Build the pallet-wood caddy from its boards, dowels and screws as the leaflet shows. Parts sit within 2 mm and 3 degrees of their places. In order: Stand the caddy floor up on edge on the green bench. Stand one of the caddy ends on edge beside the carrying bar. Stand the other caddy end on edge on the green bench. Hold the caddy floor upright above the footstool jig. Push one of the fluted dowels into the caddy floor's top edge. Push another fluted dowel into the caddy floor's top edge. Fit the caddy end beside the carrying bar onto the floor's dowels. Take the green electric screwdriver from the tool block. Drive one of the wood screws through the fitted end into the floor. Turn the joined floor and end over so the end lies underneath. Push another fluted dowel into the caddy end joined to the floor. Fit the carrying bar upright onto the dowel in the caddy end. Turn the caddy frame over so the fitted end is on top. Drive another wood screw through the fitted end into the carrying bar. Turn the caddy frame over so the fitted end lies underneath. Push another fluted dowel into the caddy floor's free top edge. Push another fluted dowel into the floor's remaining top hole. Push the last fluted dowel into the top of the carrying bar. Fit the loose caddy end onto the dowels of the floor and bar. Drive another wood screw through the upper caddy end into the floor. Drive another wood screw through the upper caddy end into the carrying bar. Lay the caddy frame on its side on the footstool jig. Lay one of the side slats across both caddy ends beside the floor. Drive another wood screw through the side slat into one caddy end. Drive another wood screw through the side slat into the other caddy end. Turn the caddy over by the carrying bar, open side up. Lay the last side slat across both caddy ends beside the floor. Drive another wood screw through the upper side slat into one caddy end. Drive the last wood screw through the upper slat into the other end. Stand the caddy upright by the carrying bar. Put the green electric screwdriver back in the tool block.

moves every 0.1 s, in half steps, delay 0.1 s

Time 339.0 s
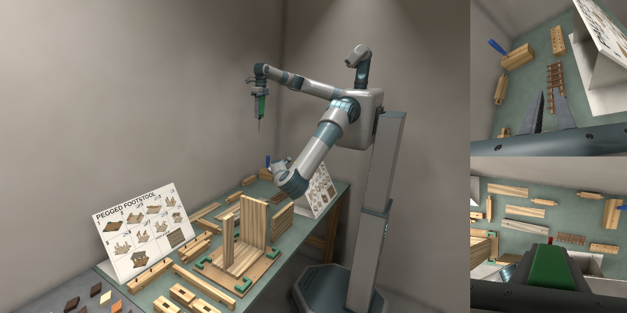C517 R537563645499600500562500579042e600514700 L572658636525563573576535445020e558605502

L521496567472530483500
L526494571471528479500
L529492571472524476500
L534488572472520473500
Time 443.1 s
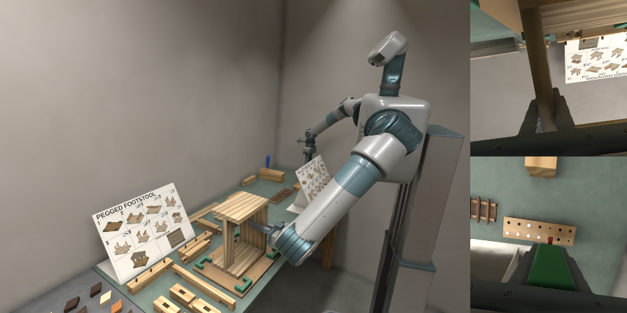C517 R636669714499600501560500580042e675547660 L518665528421499561439500421018e544619421

R506500500
R504500501
R500500500
hold
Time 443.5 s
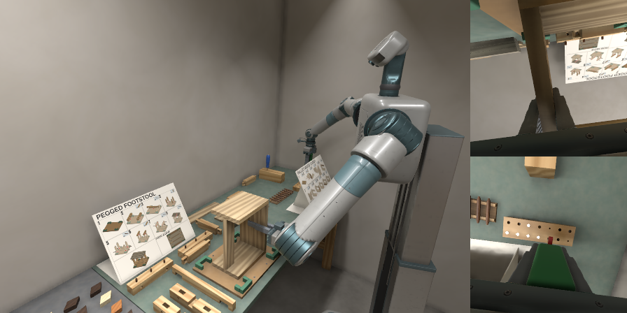C517 R636669715499600500560501580042e675547660 L518665528421499561439500421018e544619421

R501498496
R503492495
R505488494
R503480497
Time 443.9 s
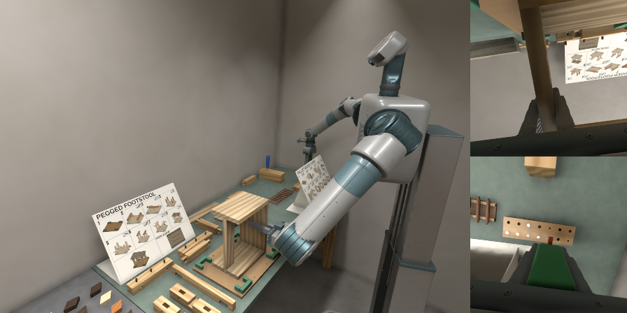C517 R637669714499600500561500580042e675547660 L518665528421499561439500421018e544619421

R503476497
R501474496
R501474496
R501474497
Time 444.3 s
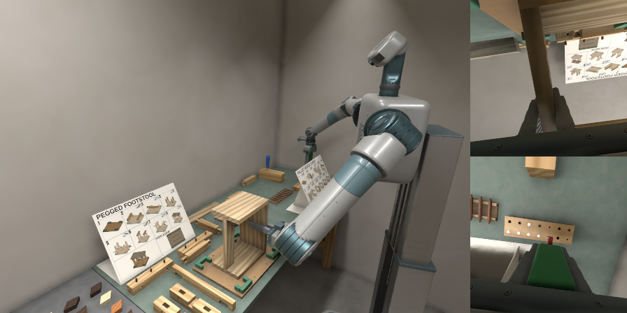C517 R637666714499600501560500580042e677546659 L518665528421499561439500421018e544619421

R501474497
R501474497
R501470496
R501462497
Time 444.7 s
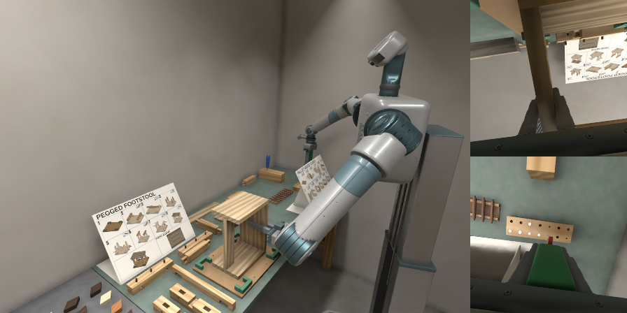C517 R637662714499600500561500580042e680545659 L518665528421499561439500421018e544619421

R501458497
R501460497
R501470496
R501480497
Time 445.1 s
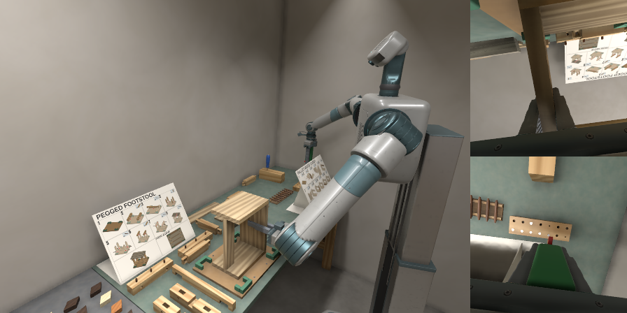C517 R637656714499600501561500580042e684544658 L518665528421499561439500421018e544619421

hold
hold
hold
R501502496
R501510496
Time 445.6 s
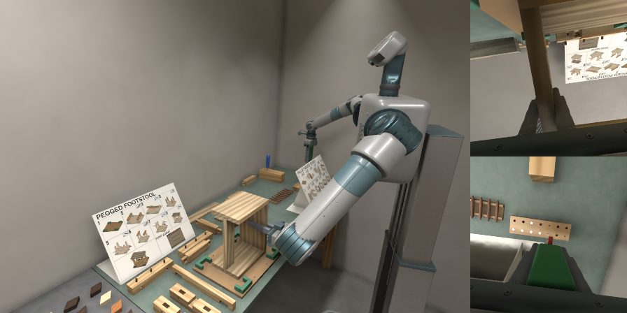C517 R637655714499600500561500580042e684544657 L518665528421499561439500421018e544619421

R503522497
R503532497
R501538497
R501540496
